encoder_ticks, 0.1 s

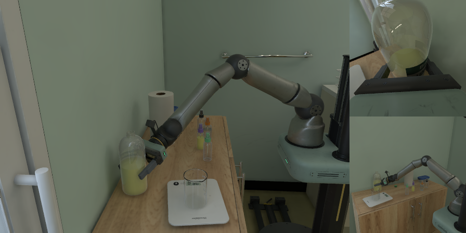R joints -11 55 22 78 112 25 36, 724 427 76, 52 79 -34, 84 -55 0, 86. Torso joints 473. Base. Camera 487 1226 556, 11 -93 -34, -99 -10 -2
1927,2676,2296,2938,3324,2328,2455,86,473,0,0,2048

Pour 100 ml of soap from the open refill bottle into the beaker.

1927,2676,2296,2938,3324,2328,2455,68,473,0,0,2048
